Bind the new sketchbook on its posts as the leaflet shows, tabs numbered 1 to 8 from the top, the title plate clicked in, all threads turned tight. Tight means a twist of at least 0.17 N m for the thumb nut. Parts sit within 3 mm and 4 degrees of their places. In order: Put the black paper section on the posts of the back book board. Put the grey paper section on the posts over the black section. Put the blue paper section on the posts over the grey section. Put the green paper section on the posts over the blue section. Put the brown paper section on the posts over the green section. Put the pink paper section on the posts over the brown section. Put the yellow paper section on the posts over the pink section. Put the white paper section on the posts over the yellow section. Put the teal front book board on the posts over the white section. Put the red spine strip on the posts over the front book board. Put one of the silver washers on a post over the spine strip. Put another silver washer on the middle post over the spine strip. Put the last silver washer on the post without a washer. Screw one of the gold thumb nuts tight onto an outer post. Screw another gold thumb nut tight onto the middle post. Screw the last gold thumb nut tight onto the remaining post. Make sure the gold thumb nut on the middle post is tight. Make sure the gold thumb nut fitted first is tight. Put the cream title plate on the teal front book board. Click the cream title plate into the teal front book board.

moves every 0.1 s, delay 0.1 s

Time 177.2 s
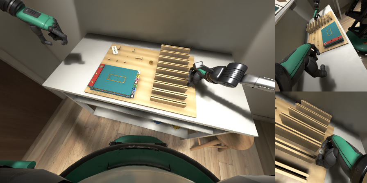C561 R565608331476597505524501597011t517528606i518564608m507544575r490540566l479539560e624535244 L407568351500600500400500497025t516481607i516426608m507457574r490460566l479461559e382537273 E501552

Ri501495500
Rt500502500i501495500
Rt500503500i501495500
Rt500504500i500495500
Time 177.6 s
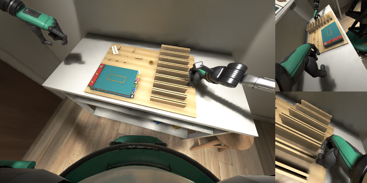C561 R565608331476597505524501597006t518530606i519559608m507544575r490540566l479539560e624535244 L407568351500600500400500497025t516481607i516426608m507457574r490460566l479461559e382537273 E501552

Rt500504500i500495500
Rt500502499i500498499m500500499r500500499
Rt501504498i501496497m500500497r500500497l500500498
Rl501500497
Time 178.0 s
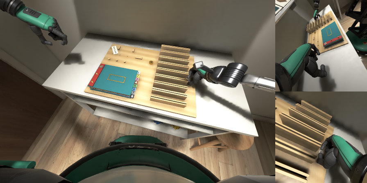C561 R565608331477597506524500597005t518531607i518559608m507544573r490540565l479539559e624535244 L407568351500600500400500497025t516481607i516426608m507457574r490460566l479461559e382537273 E501552

R501500500t500503498m500500497r500500497
R501495500m500500497r500500497l501500497
R500488501
R500479500t499501499i500496498m500500497r500500497l500500498
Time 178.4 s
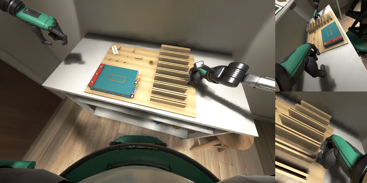C561 R565607331476597505525501597005t518532607i518559608m507544570r490540562l479539556e624534243 L407568351500600500400500497025t516481607i516426608m507457574r490460566l479461559e382537273 E501552

R500473500t499500499i500497498m500500497r500501498l500501499
R499469500m500500498
R495469500500499500500i501497498l500501500
R481473500500496500500m500500501
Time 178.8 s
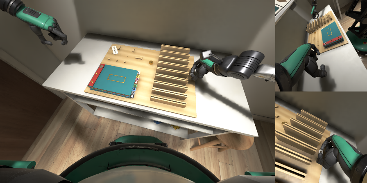C561 R564594331476597506524500597005t517531607i518559608m507544567r490541560l479540554e625531241 L407568351500600500400500497025t516481607i516426608m507457574r490460566l479461559e382537273 E501552

R465477501500494500500
R453480502500492501500
R449483502500492501500
R448486501500491500500e486506540
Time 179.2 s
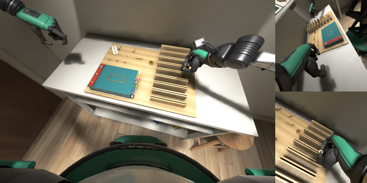C561 R549586331475597503515500599005t517531607i519559608m507544568r490541560l479540554e623533248 L407568351500600500400500497025t516481607i516426608m507457574r490460566l479461559e382537273 E501552

R447489501500491500500
R446493501500491500500
R446496501500491500500
R446498501500491500500
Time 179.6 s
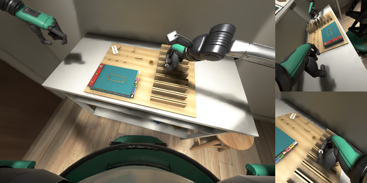C561 R524582331476597500501501600005t517531607i519559608m507544568r490541560l479540554e613537270 L407568350500600500400500497025t516481607i516426608m507457574r490460566l479461559e382537273 E501552

R446499501500492501500
R446500501500492501500
R446500501500491500500
R446499501500491500500e460501531
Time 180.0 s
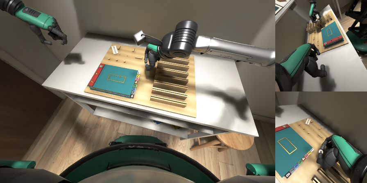C561 R501582332476597496488501599005t517531607i519559608m507544568r490541560l479540554e598540285 L407568350500600500400500497025t516481607i516426608m507457574r490460566l479461559e382537273 E501552

R446499501500491500500
R445501501501491501500t500502498
R446504501500492501500t500503498i500496499m500500499
R447507501500492500500r499501499l500501499
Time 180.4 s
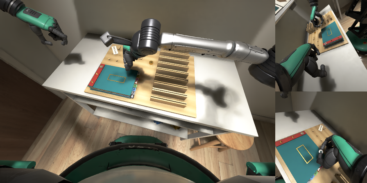C561 R478583332476597493475501597005t518532606i518559608m507544568r490541560l479540554e580541296 L407568351500600500400500497025t516481607i516426608m507457574r490460566l479461559e382537273 E501552

R447509501501491500500t500503498i501495498m500500498
R447510501501491501500r500501498l500501499
R448511501500492501500m500500498l500500499
R453512502500493501500
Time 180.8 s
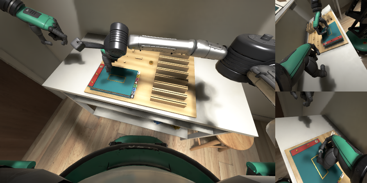C561 R455587333478597490463502593005t518532606i519559609m507544566r490542558l478541553e560543301 L407568351500600500400500497025t516481607i516426608m507457574r490460566l479461559e382537273 E501552

R461512501500493501500
R477513501501495501500
R492513501
R500508501500499500500
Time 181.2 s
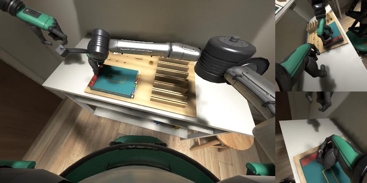C561 R444593333478597488456501590005t518532606i519559609m507544565r490542558l478541553e550545301 L407568351500600500400500497025t516481607i516426608m507457574r490460566l479461559e383537273 E501552

Rt499500499i500496498m500500501r500500501
Rm500500502l501500501
Rr500500502
Rt500501499m500500502l501500502
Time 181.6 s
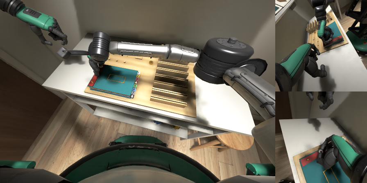C561 R444593333478597488456502590005t517531606i518559609m507544566r490542559l479541553e550545301 L407568351500600500400500497025t516481607i516426608m507457574r490460566l479461559e382537273 E501552

hold
hold
hold
R500501500501500501500
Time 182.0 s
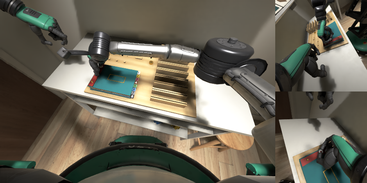C561 R444593333478597488456501590005t517531606i518559609m507544568r490542560l479541555e550545301 L407568351500600500400500497025t516481607i516426608m507457574r490460566l479461559e382537273 E501552

R500503500
R501505499502500502500
R501506499502500503500
R500506499502500503500
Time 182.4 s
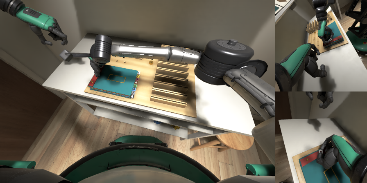C561 R444595333476596490456498590005t517531606i518559609m507544568r490542560l479541555e552546300 L407568351500600500400500497025t516481607i516426608m507457574r490460566l479461559e382537273 E501552

R500506500
R500505500
R500505500
R500504500
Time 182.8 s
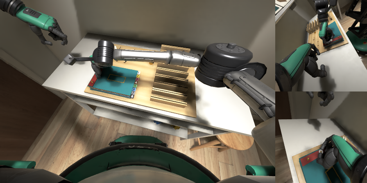C561 R444598333474596491456496590005t517531606i518559609m507544568r490542560l479541555e552548300 L407568351500600500400500497025t516481607i516426608m507457574r490460566l479461559e382537273 E501552

R500503500
hold
R500501500
hold
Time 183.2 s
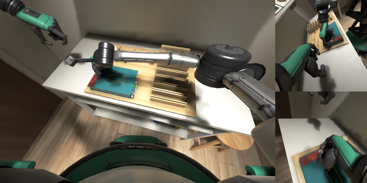C561 R444599333474596491456497590005t517531606i518559609m507544568r490542560l479541555e552548300 L407568351500600500400500497025t516481607i516426608m507457574r490460566l479461559e382537273 E501552

hold
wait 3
Rt500501500i501498499
Rt501500500i500499500
Rt500499500i500501500
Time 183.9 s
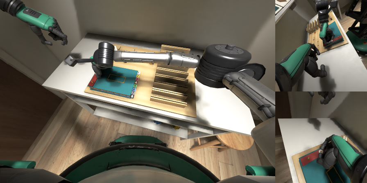C561 R444599333474596491456497590005t518531607i518559609m507544568r490542560l479541555e552548300 L407568351500600500400500497025t516481607i516426608m507457574r490460566l479461559e382537273 E501552

Rt500498500i500502500
Rt499497500i499503500
Rt499494500i499508500m500500502r500500502l500499501
Rt499490501i498512499m500500504l500500502
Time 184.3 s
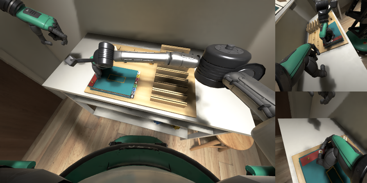C561 R444599333474596491456497590011t517528607i518563609m507544568r490542561l479540555e552548300 L407568351500600500400500497025t516481607i516426608m507457574r490460566l479461559e382537273 E501552

Rt500493501i499510499m500500505l500500502
Rt500497499r500500502l500500502
Rm499500502
R500496499m499500501r500500502l500500502
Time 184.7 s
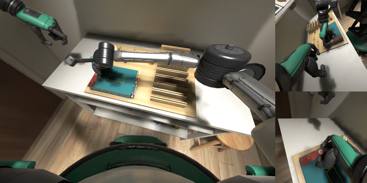C561 R444599333474596491456497590022t517521606i517573608m506544573r490542563l478540557e552548300 L407568351500600500400500497025t516481607i516426608m507457574r490460566l479461559e382537273 E501552

R500490499m500500501l500500501
R503484501499502501500r500499501l500499501
R509481503495506503500r500499501
R514482505492510505500
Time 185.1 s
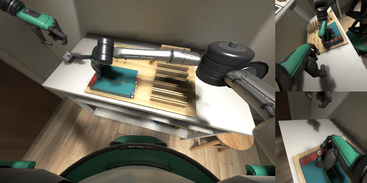C561 R446593333472595489460498591022t517521606i517573608m506544574r490541565l478539559e554546300 L407568351500600500400500497025t516481607i516426608m507457574r490460566l479461559e382537273 E501552

R517488505490513506500r500499501l501500501
R519492506488514506500
R519493506488514506500
R519493505488514506500
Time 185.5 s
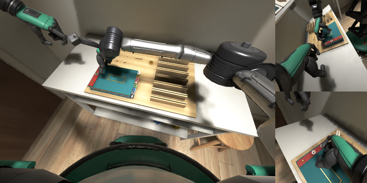C561 R453588336461590481478511597022t517521606i517573608m506544574r490540566l479539560e560547300 L407568351500600500400500497025t516481607i516426608m507457574r490460566l479461559e382537273 E501552

R520493505488514506500
R520493506488514507500
R520493505488514507500
R519493505488514506500e514507495
